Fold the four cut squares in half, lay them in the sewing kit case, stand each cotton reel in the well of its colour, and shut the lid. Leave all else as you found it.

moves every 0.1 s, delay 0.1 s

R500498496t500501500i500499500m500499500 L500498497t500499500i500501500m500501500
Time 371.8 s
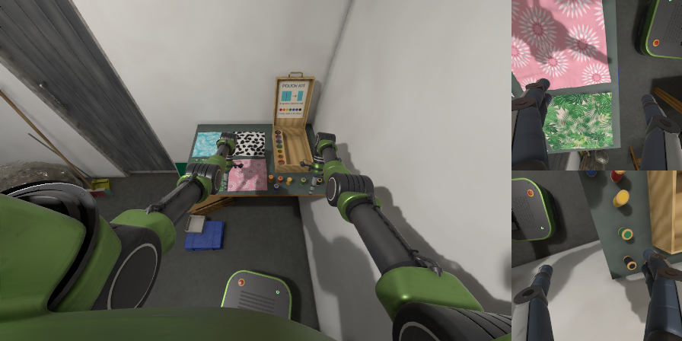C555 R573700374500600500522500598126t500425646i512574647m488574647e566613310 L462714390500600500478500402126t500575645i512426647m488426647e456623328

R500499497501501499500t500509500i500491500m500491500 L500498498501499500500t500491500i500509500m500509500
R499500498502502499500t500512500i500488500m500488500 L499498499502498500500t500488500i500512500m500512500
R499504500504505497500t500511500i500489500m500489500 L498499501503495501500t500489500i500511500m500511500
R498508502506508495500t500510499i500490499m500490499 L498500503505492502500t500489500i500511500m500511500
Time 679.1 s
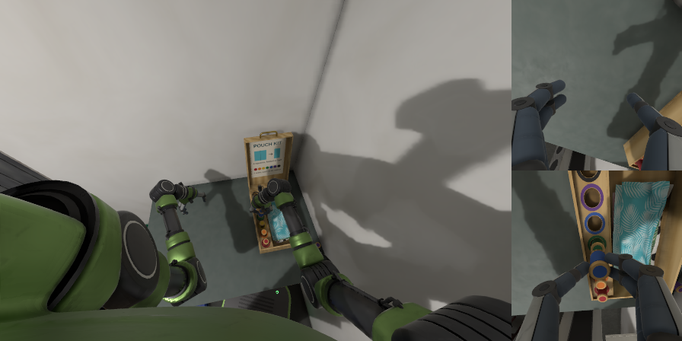C555 R505713338500600500599500517020t500483645i512520646m488520647e547654259 L420713345500600500583500556089t500553646i512447647m488448647e446658259

R495519525
R498522515
R499521508
R500516503
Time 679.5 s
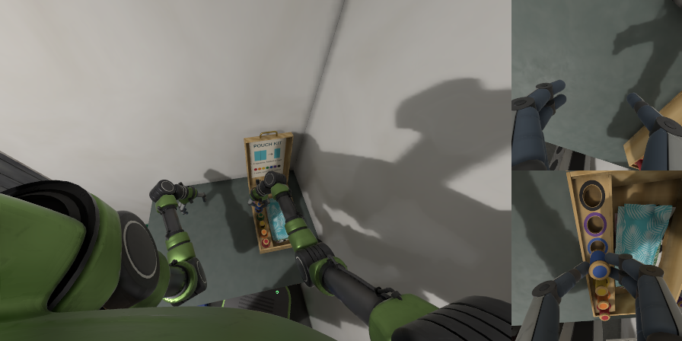C555 R503719348500600500599500517020t500483645i512520646m488520647e544650269 L420713345500600500583500556089t500553646i512447647m488448647e446658258

R500511501t500509497i500491497m500489497
hold
hold
hold
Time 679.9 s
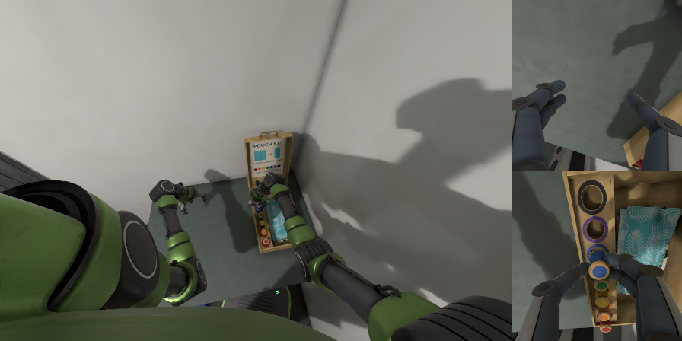C555 R503724350500600500599500517020t500482645i512520646m488520647e544649272 L420713345500600500583500556089t500553646i512447647m488448647e446658259

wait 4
R502499498
hold
hold
R501499499
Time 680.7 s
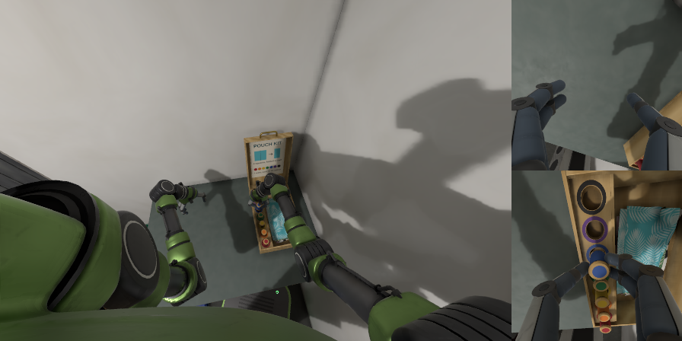C555 R503724350500600500599500517020t500482645i512519646m488520647e544649271 L420713345500600500583500556089t500553646i512447647m488448647e446658259

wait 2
R500500499
R500502499
R500504499
R501505499
R501506499
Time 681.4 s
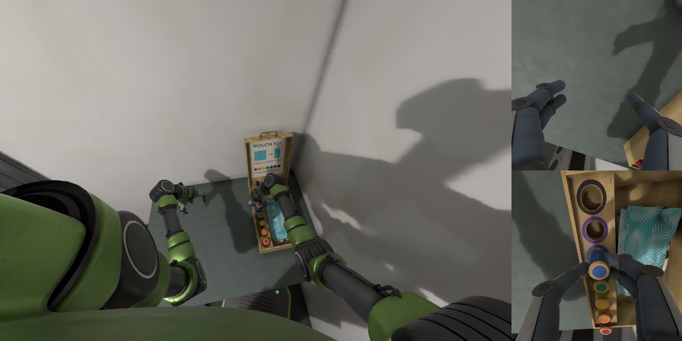C555 R503725350500600500599500517020t500482645i512519646m488520647e544649272 L420713345500600500583500556089t500553646i512447647m488448647e446658259

R501508499
R501508499
R501509499
R501507499
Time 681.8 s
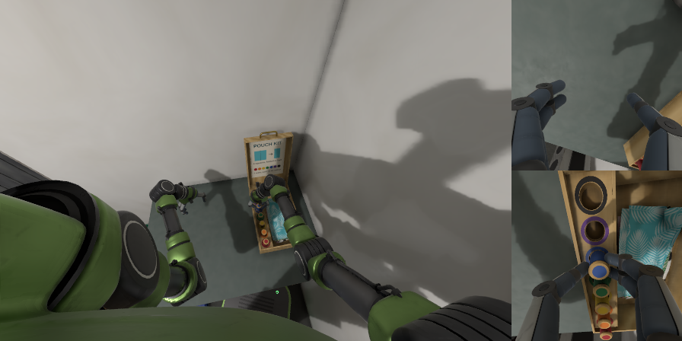C555 R503727350500600500599500517020t500482645i512519646m488520647e544648272 L420713345500600500583500556089t500553646i512447647m488448647e446658259

R501506499
hold
hold
hold
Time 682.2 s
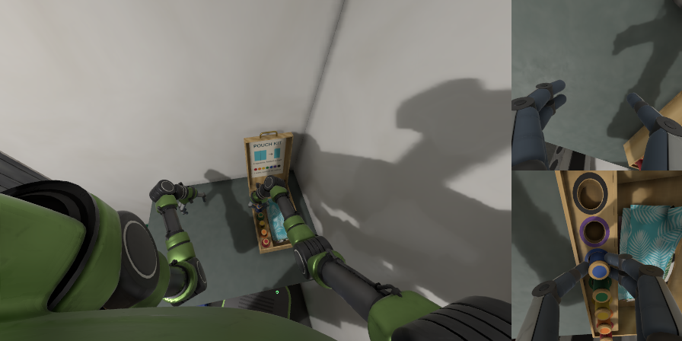C555 R503729350500600500599500517020t500482645i512519646m488520647e543648273 L420713345500600500583500556089t500553646i512447647m488448647e446658259

hold
Rt500505499i500496499m500495499
Rt500501500i500499500m500499500
Rt500499500i500502500m500501500
Rt500497500i500503500m500503500
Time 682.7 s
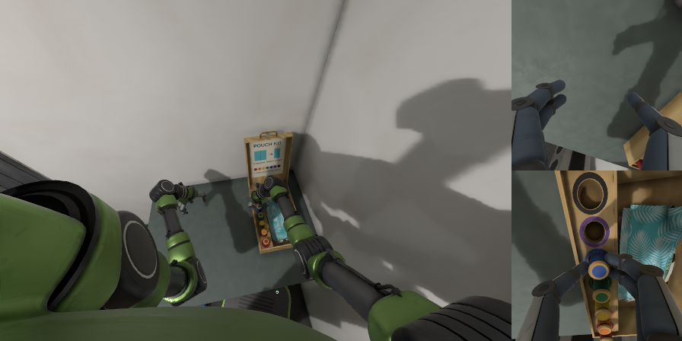C555 R503729350500600500599500517022t500481646i512520646m488521647e543648273 L420713345500600500583500556089t500553646i512447647m488448647e446658259

Rt500496500i500504500m500504500
Rt500491500i500508500m500508500
Rt500491500
hold
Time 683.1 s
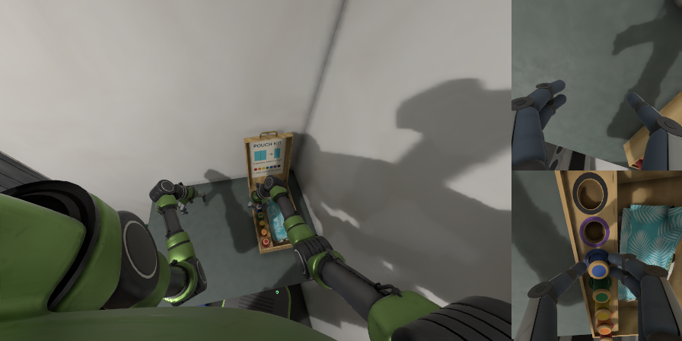C555 R503729350500600500599500517034t500475646i512526647m488526647e543648273 L420713345500600500583500556089t500553646i512447647m488448647e446658259

hold
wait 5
R500497499
R500493498
R502484498
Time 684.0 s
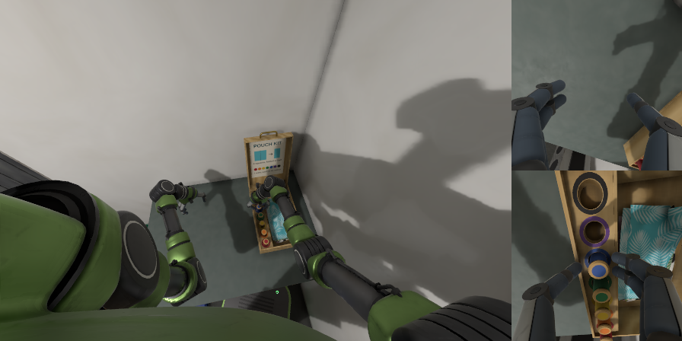C555 R503729350500600500599500517042t500470646i512529646m488530647e543648273 L420713345500600500583500556089t500553646i512447647m488448647e446658259

R506473496
R516471494501499500500
R529476490503496498500
R535486489505492496500
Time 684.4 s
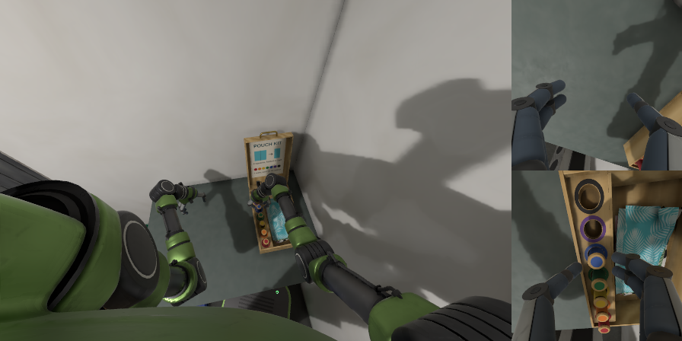C555 R505722349500600501599500517042t500470646i512529646m488530647e545649270 L420713345500600500583500556089t500553646i512447647m488448647e446658259

R533494491508487493500
R527498493510484492500
R521501495511483491500
R518501496511482490500
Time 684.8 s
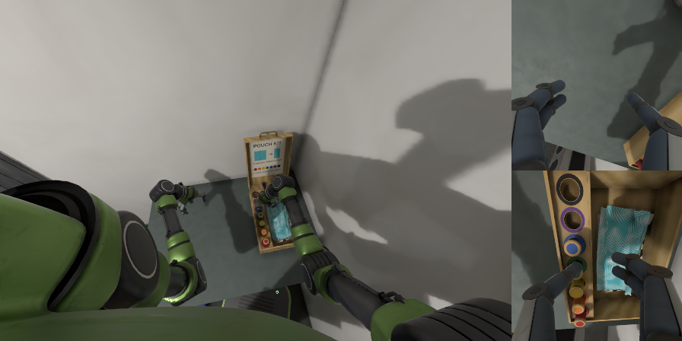C555 R515719347506599509596492529042t500470646i512529646m488530647e548653263 L420713345500600500583500556089t500553646i512447647m488448647e446658259

R516501496511482490500
R517502495510481490500
R518502494509481491500
R520502492508481491500
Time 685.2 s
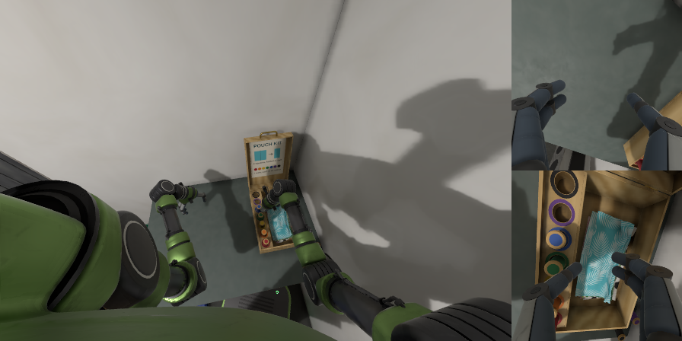C555 R521720346513596524586477546042t500470646i512529646m488530647e549655257 L420713345500600500583500556089t500553646i512447647m488448647e446658259

R520502492508481490500
R521503491507480490500
R520504491507480490500
R520504490506480490500
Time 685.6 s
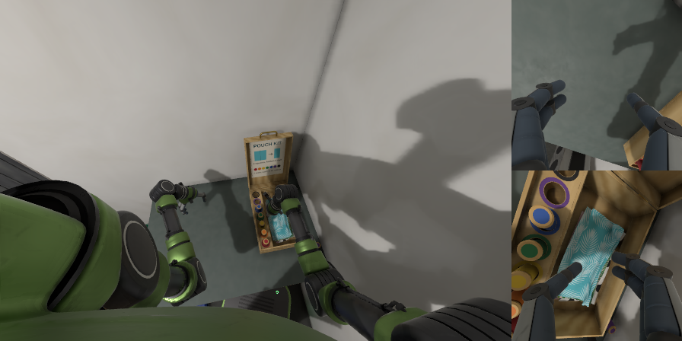C555 R527721344517592535571464561042t500470646i512529646m488530647e551656251 L420713345500600500583500556089t500553646i512447647m488448647e446658259

R520504489505480490500
R520504488504480491500
R519504487503479491500
R518503487502479491500
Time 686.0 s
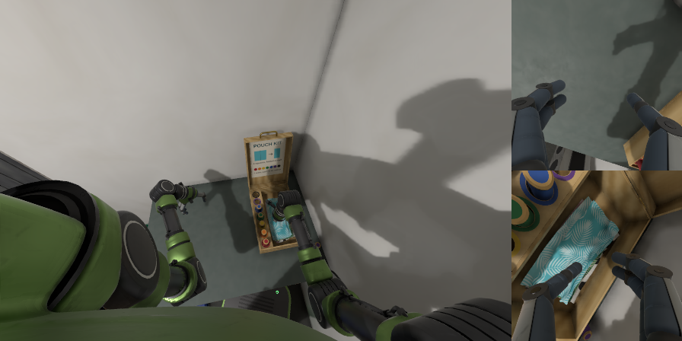C555 R534722341517588545551453572042t500470646i512529646m488530647e553657245 L420713345500600500583500556089t500553646i512447647m488448647e446658259

R517503485501479490500
R517502484500480490500
R516502482500480490500
R516501482500480491500
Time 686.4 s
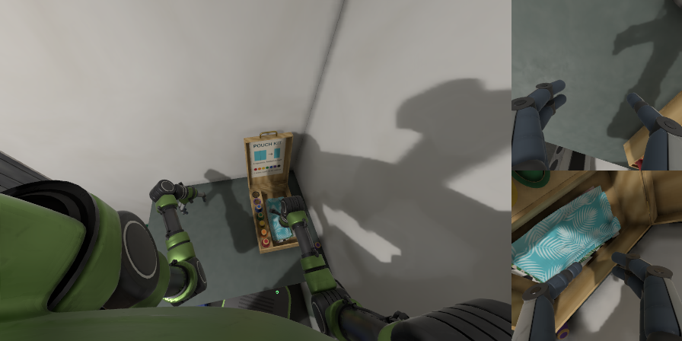C555 R540723337515585550526448581042t500470646i512529646m488530647e554658239 L420713345500600500583500556089t500553646i512447647m488448647e446658259

R516502480499479491500
R516501480498479491500
R515501478497479491500
R515500478497480491500
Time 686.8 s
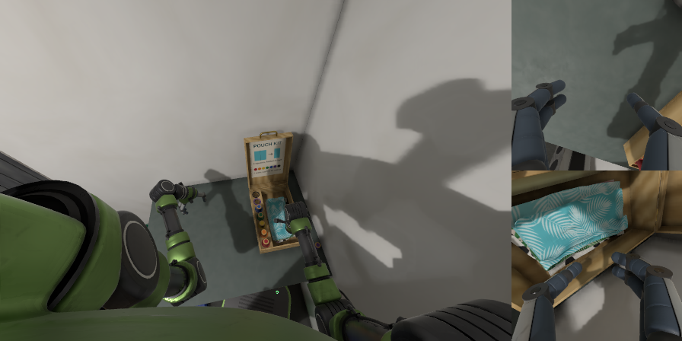C555 R545724331511584553501447585042t500470646i512529646m488530647e555658232 L420713345500600500583500556089t500553646i512447647m488448647e446658259

R516500477496480491500
R516500476495480491500
R516500475494481491500
R515500474493481491500
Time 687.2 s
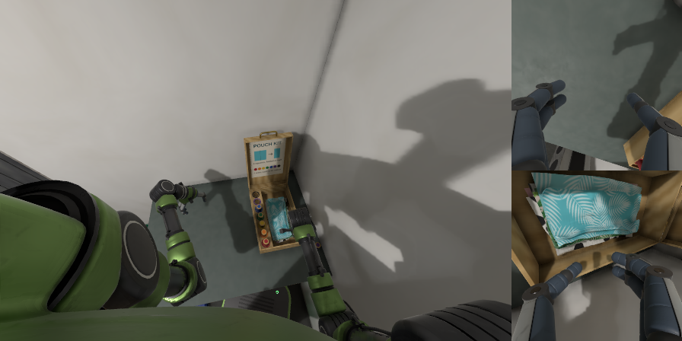C555 R549724325508585552479451584042t500470646i512529646m488530647e556658226 L420713345500600500583500556089t500553646i512447647m488448647e446658259

R515499473493481491500
R515499472492482491500
R516499471492482491500
R516500471491482491500
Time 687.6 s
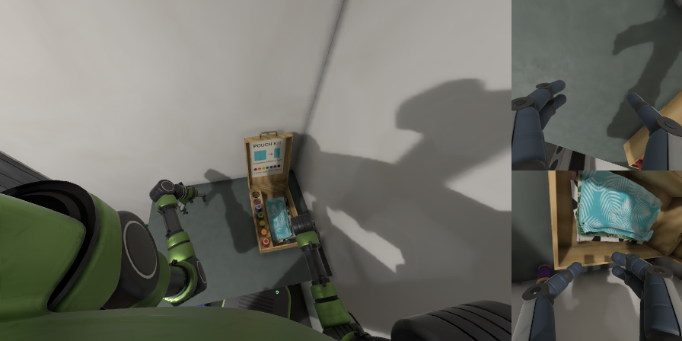C555 R555724315505589545453462580042t500470646i512529646m488530647e557657219 L420713345500600500583500556089t500553646i512447647m488448647e446658259

R516501470491482491500
R516501470490483492500
R516502469490484492500
R517502469489485492500
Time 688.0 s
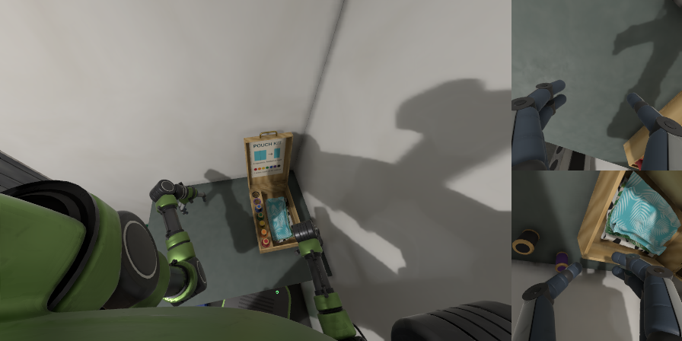C555 R560724306506593537434476571042t500470646i512529646m488530647e558656213 L420713346500600500583500556089t500553646i512447647m488448647e446658259

R517503469489485492500
R517504469488485492500
R516505468487486492500
R517508468488487493500
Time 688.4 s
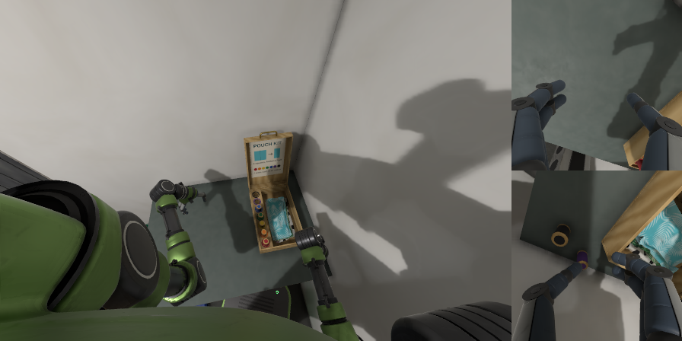C555 R565725295508596526421491560042t500470646i512529646m488530647e559655207 L420713346500600500583500556089t500553646i512447647m488448647e446658259

R518514469489488494500
R517522476491491495500
R513531485
R508534493
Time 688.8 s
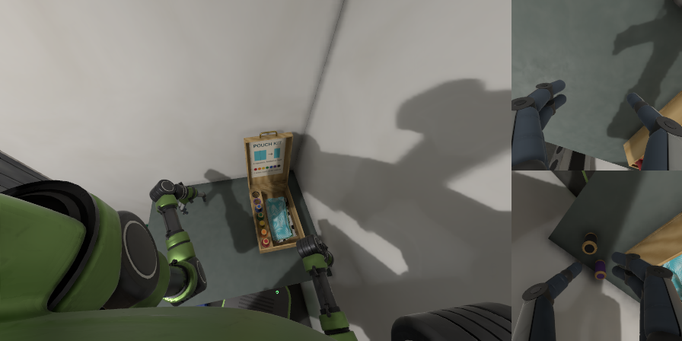C555 R571730286512598515413504549042t500470646i512529646m488530647e559654203 L420713346500600500583500556089t500553646i512447647m488448647e446658259

R504532497
R502525499
R501517499
R500510499
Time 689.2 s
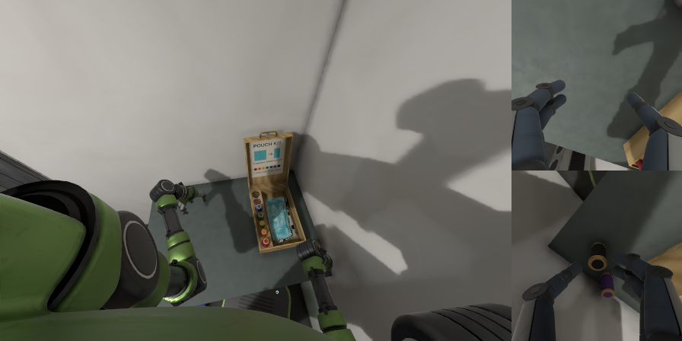C555 R573740284514598512412506547042t500470646i512529646m488530647e558654205 L420713346500600500583500556089t500553646i512447647m488448647e446658259

R500505499
hold
hold
hold
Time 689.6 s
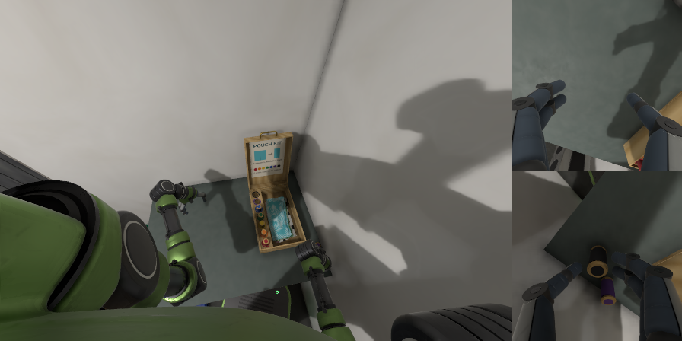C555 R573743284514598513412506548042t500470646i512529646m488530647e558655207 L420713346500600500583500556089t500553646i512447647m488448647e446658259

hold
hold
R500500499
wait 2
Rt500506499i500495500m500494499
hold
Ri500495500m500494500
Rt500504500i500495500m500495500
Rt500504500i500495500m500495500
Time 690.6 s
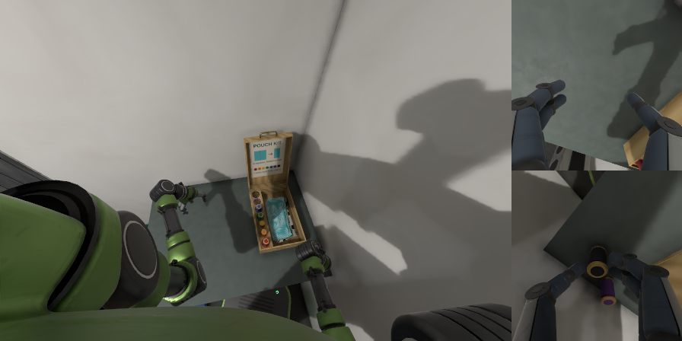C555 R573743284514598513412506548032t500475645i512525646m488524646e558655207 L420713346500600500583500556089t500553646i512447647m488448647e446658259

Rt500504500i500495500m500495500
Rt500504500i500495500m500495500
Rt500504500i500495500m500495500
Rt500501500i500499500m500499500
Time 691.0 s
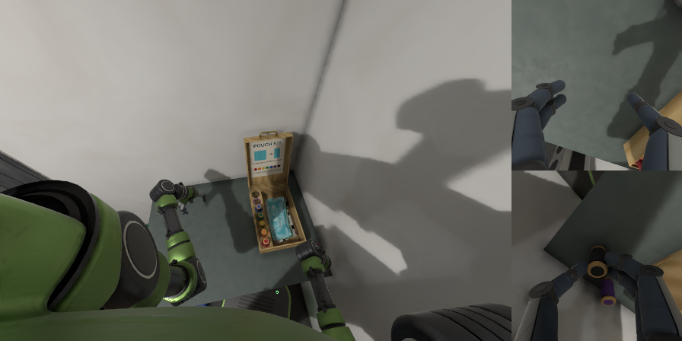C555 R573743284514598513412506548023t500479646i512519647m488519647e558655207 L420713346500600500583500556089t500553646i512447647m488448647e446658259

Rt500504499i500497499m500496499
Rt500508497i500494498m500494498
Rt500511496i500492497m500492497
Rt500510496m500492497
Rt500510497i500491498m500490497
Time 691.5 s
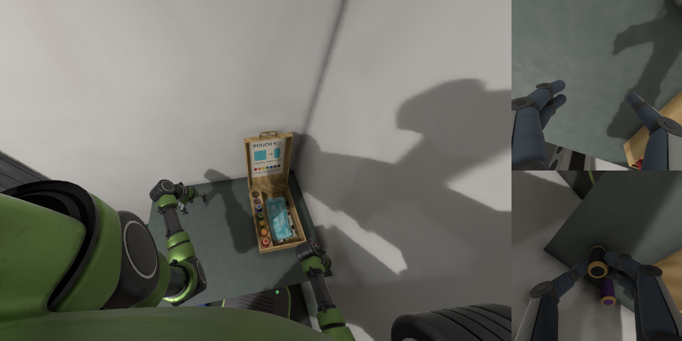C555 R573743284514598513412506548021t500481645i512519646m488518647e558655207 L420713346500600500583500556089t500553646i512447647m488448647e446658259

hold
hold
R499497499500499500500
R499492499500498500500
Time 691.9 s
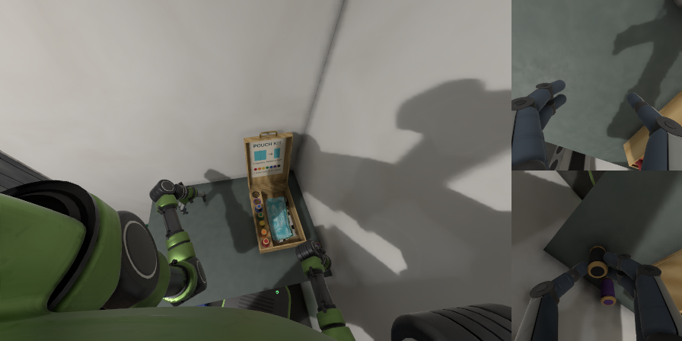C555 R573743284514598513412506548020t500480645i512518647m488518647e558655207 L420713346500600500583500556089t500553646i512447647m488448647e446658259

R499484499500496500500
R498477499500494500500
R496469500500489500500
R494465502500485500500
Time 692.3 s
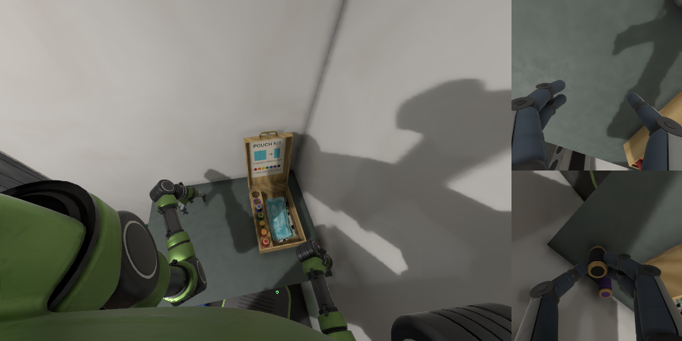C555 R573738284513598513410506543020t500480645i512518647m488518647e558654204 L420713346500600500583500556089t500553646i512447647m488448647e446658259

R492466503500481500500
R491470506501479500500
R489475508500478500500
R487479510500478500500
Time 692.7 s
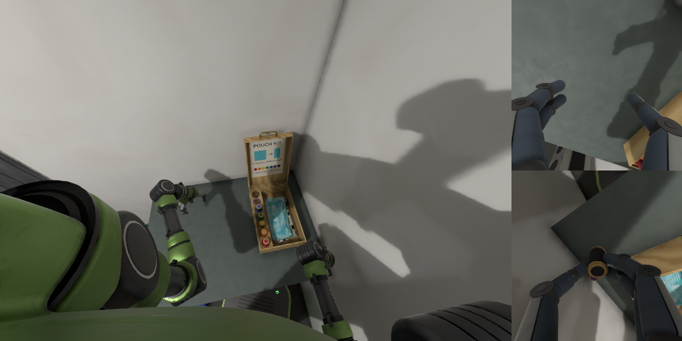C555 R570727286510598516403506523020t500480645i512518647m488518647e561652199 L420713346500600500583500556089t500553646i512447647m488448647e446658259

R485483513500478500500
R483486515501478500500
R480488519501478500500
R476489521500478500500
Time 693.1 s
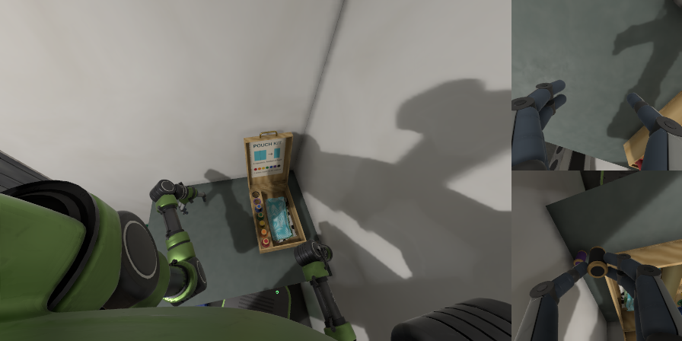C555 R565721290506598518400506498020t500480645i512518647m488518647e563651197 L420713346500600500583500556089t500553646i512447647m488448647e446658259

R472490526500478500500
R469492529500478500500
R468493532500479501500
R467494534500480501500
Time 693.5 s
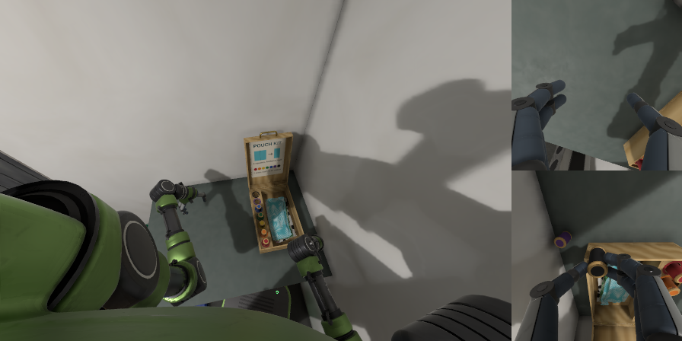C555 R555718299501598518404506473020t500480645i512518647m488518647e565653202 L420713346500600500583500556089t500553646i512447647m488448647e446658259

R467496535501482501500
R468497536501484500500
R468498537501486500500
R469498538500487500500
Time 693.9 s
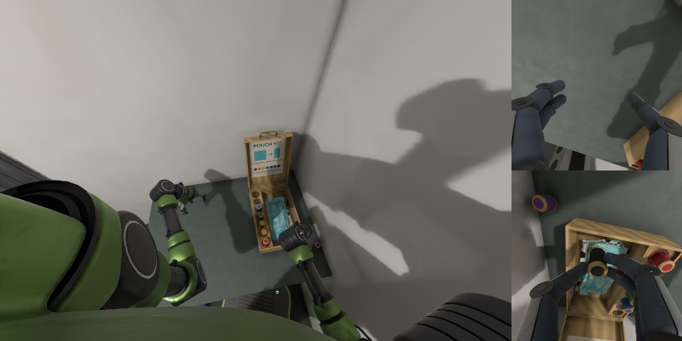C555 R545717311497598518412506454020t500480645i512518647m488518647e564656212 L420713346500600500583500556089t500553646i512447647m488448647e446658259

R470498539500488500500
R471498539500489501500
R472499539500490501500
R472499539501491501500
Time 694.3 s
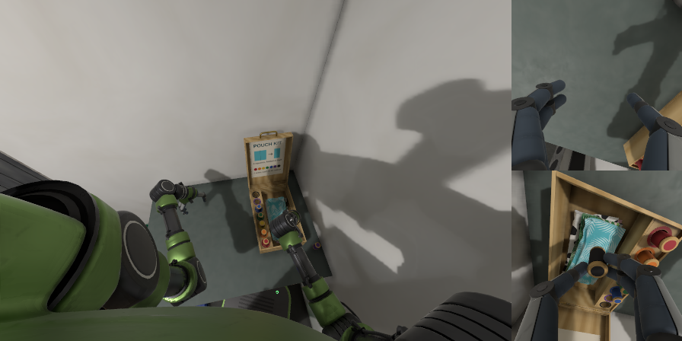C555 R535717324495598517419506442020t500480645i512518647m488518647e559658224 L420713345500600500583500556089t500553646i512447647m488448647e446658259

R472499539501492500500
R472498540501493500500
R472498540500495500500
R472499540500496500500
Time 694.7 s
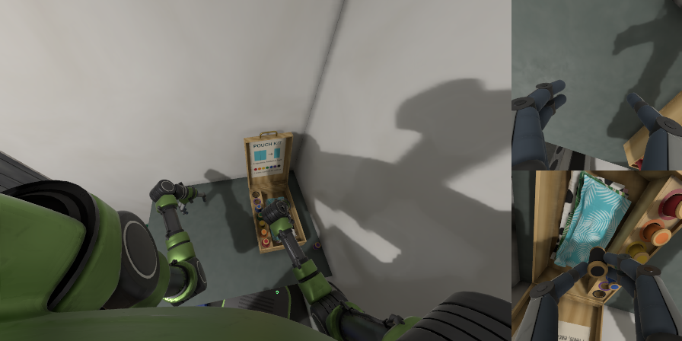C555 R525717338493598517424506435020t500480645i512518647m488518647e553658237 L420713345500600500583500556089t500553646i512447647m488448647e446658259

R473499540500496500500
R474500540500496500500
R474500540
R473500540501497501500
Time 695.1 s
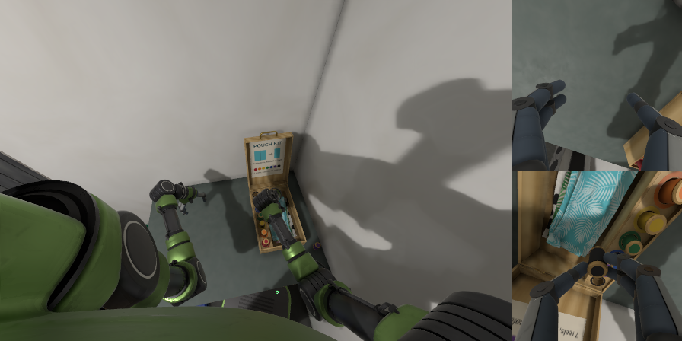C555 R516717351493598516427506432020t500480645i512518647m488518647e546656251 L420713345500600500583500556089t500553646i512447647m488448647e446658259

R473501539
R473502537
R474503533
R476505527
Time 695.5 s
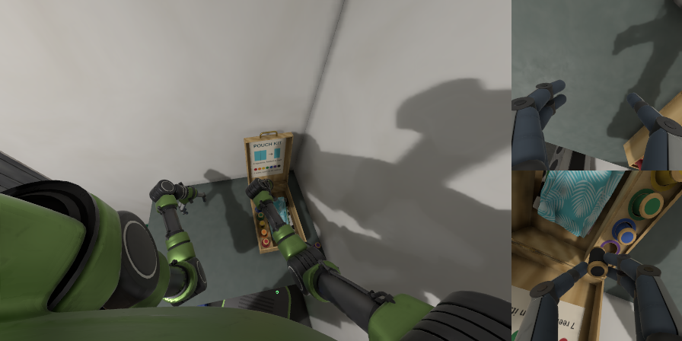C555 R507718364492598517429506430020t500480645i512518647m488518647e539651265 L420713345500600500583500556089t500553646i512447647m488448647e446658259

R481509520
R486511513
R492511507
R497508502
